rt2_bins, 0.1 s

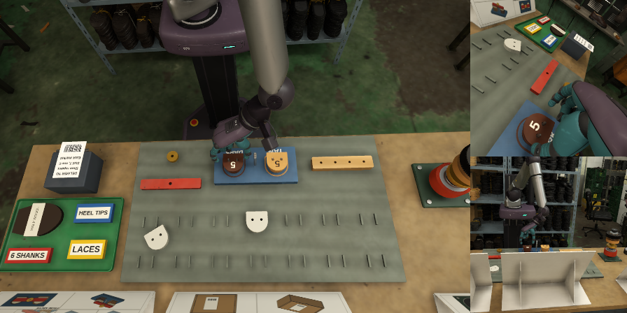R 445 87 953, 16 0 -99, 10 -99 1, 44, tips 15 6 124, 15 87 125, 6 44 74, -10 40 64, -21 39 59. Base. Camera 735 142 1634, -39 -6 -92, 0 100 -7

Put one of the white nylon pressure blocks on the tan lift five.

0 140 133 131 128 128 128 139 128 128 128 128 128 128 128 128 128 128 128 128 128 128 128 128 128 128
